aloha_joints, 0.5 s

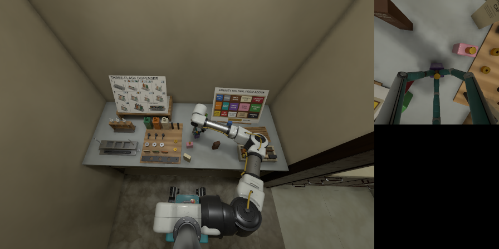R joints 72 30 -83 102 74 -92 -10, 569 -64 81, 0 0 -100, 16 99 0, 12, tips 0 -12 198, 12 7 199, -10 6 199. Torso joints 411. Base. Camera 55 -4 1100, 50 2 -87, 3 -100 0
[1.262, 0.518, -1.441, 1.778, 1.288, -1.598, -0.171, 0.07, 0.000, -0.012, 0.198, 0.012, 0.007, 0.199, -0.010, 0.006, 0.199, 0.411, 0.000, 0.000, 0.000]

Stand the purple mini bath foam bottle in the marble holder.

[1.356, 0.588, -1.351, 1.886, 1.414, -1.717, -0.144, 0.00, 0.000, 0.004, 0.192, -0.010, -0.007, 0.189, 0.012, -0.005, 0.189, 0.411, 0.000, 0.000, 0.000]
